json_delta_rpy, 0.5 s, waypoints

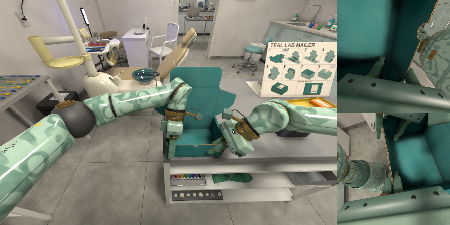R 415 -148 897, -2 61 -79, 100 1 -2, 3. L 418 -8 888, -47 10 -88, -88 1 47, 51. Base. Head 0 43. Camera 181 1 1295, 73 0 -68, 0 -100 0

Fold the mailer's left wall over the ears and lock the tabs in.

{"right": {"position": {"x": 2.3, "y": -1.1, "z": -1.4}, "grip": 0.00}, "left": {"position": {"x": 2.3, "y": -1.1, "z": -1.4}}, "base": {"forward": 0.0, "left": -0.1, "turn_left": 0.0}}
